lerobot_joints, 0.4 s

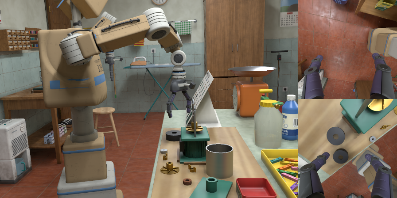R joints 108 6 -119 82 -66 21 -44, 429 -131 159, -1 0 -100, -86 -50 1, 94, tips 0 -56 146, 0 55 147. L joints -40 138 -81 79 49 42 -134, 166 714 231, 0 0 -100, 0 -100 0, 126, tips 0 75 146, 0 -74 147. Torso joints 538. Base. Camera 117 -1365 470, 14 97 -19, 99 -15 -5
{"right_j1.pos": 108.4, "right_j2.pos": 6.4, "right_j3.pos": -118.6, "right_j4.pos": 82.4, "right_j5.pos": -66.0, "right_j6.pos": 20.9, "right_j7.pos": -44.3, "right_grip.pos": 75, "right_thumb_x.pos": 0.0, "right_thumb_y.pos": -55.8, "right_thumb_z.pos": 146.3, "right_index_x.pos": 0.0, "right_index_y.pos": 55.1, "right_index_z.pos": 146.8, "left_j1.pos": -40.0, "left_j2.pos": 137.9, "left_j3.pos": -80.9, "left_j4.pos": 78.8, "left_j5.pos": 49.3, "left_j6.pos": 41.9, "left_j7.pos": -133.9, "left_grip.pos": 100, "left_thumb_x.pos": 0.0, "left_thumb_y.pos": 74.6, "left_thumb_z.pos": 146.0, "left_index_x.pos": 0.0, "left_index_y.pos": -74.1, "left_index_z.pos": 146.5, "t1.pos": 538.4, "forward.pos": 0.0, "left.pos": 0.0, "turn_left.pos": 0.0}

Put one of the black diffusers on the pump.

{"right_j1.pos": 98.2, "right_j2.pos": -5.2, "right_j3.pos": -120.8, "right_j4.pos": 70.8, "right_j5.pos": -62.0, "right_j6.pos": 16.8, "right_j7.pos": -42.1, "right_grip.pos": 75, "right_thumb_x.pos": 0.0, "right_thumb_y.pos": -55.9, "right_thumb_z.pos": 146.2, "right_index_x.pos": 0.0, "right_index_y.pos": 55.4, "right_index_z.pos": 146.6, "left_j1.pos": -39.9, "left_j2.pos": 138.0, "left_j3.pos": -80.9, "left_j4.pos": 79.0, "left_j5.pos": 49.4, "left_j6.pos": 41.9, "left_j7.pos": -133.9, "left_grip.pos": 100, "left_thumb_x.pos": 0.0, "left_thumb_y.pos": 74.6, "left_thumb_z.pos": 146.0, "left_index_x.pos": 0.0, "left_index_y.pos": -74.1, "left_index_z.pos": 146.5, "t1.pos": 538.4, "forward.pos": 0.0, "left.pos": -0.1, "turn_left.pos": 0.0}
